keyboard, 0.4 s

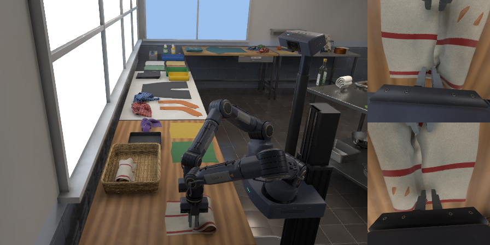R 48 881 1142, 0 100 0, -100 0 -8, 14. L 58 881 1002, 0 100 0, 100 0 7, 14. Base. Camera 905, 1 39 92, 100 -2 0

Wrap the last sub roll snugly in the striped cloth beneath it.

R> a5 r1 L> a5 r1 s1
